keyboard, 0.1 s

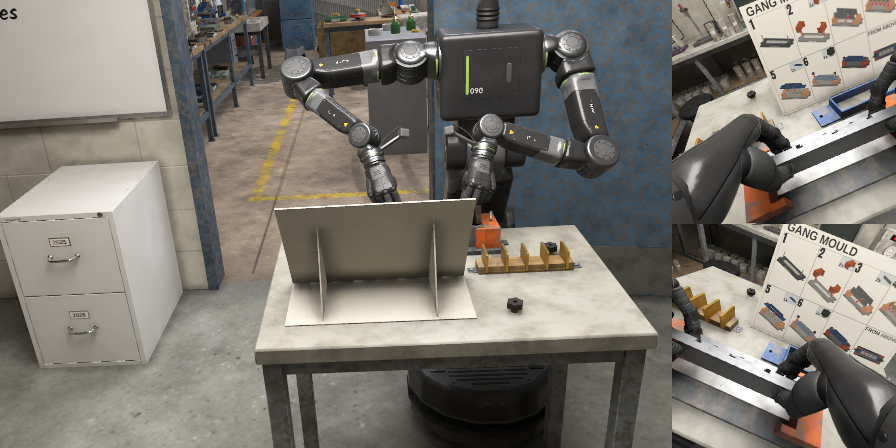R 122 658 1556, 34 94 -1, -3 0 -100, 9, tips 16 34 124, 23 58 126, 5 57 125, -10 43 56, -22 42 51. L 289 659 1552, -34 94 1, 2 -1 100, 9, tips 16 -35 124, 23 -59 126, 6 -59 125, -10 -43 56, -22 -42 51. Base. Camera 765, -3 40 92, 100 7 0

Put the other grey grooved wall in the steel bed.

R> d1 w1 x9 L> a1 f1 w1 x9
